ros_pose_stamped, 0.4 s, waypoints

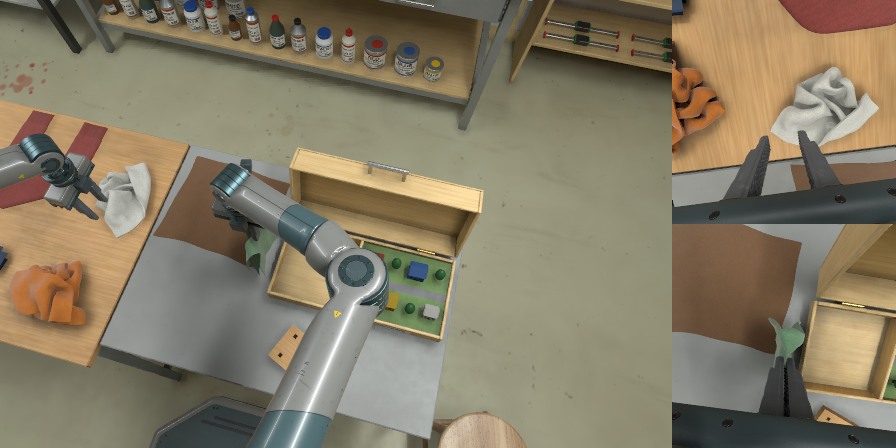R 654 -30 171, 1 0 -100, 0 -100 0, 3. L 639 409 129, 0 0 -100, 100 0 0, 43. Base. Camera 268 -339 1265, 39 10 -92, 25 -97 0
right_pose: {position: {x: 0.6535, y: -0.0301, z: 0.1708}, orientation: {x: 1.000, y: -0.001, z: 0.003, w: 0.001}}
right_gripper: {position: 0.0027}
left_pose: {position: {x: 0.6389, y: 0.4092, z: 0.1291}, orientation: {x: -0.708, y: -0.706, z: 0.002, w: 0.000}}
left_gripper: {position: 0.0429}
base: {forward: 0.0000, left: 0.0000, turn_left: 0.000}

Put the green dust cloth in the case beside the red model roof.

right_pose: {position: {x: 0.6571, y: -0.0359, z: 0.1704}, orientation: {x: 1.000, y: -0.001, z: 0.003, w: 0.002}}
right_gripper: {position: 0.0017}
left_pose: {position: {x: 0.6389, y: 0.4093, z: 0.1290}, orientation: {x: -0.708, y: -0.706, z: 0.002, w: 0.000}}
base: {forward: -0.0001, left: 0.0001, turn_left: 0.000}
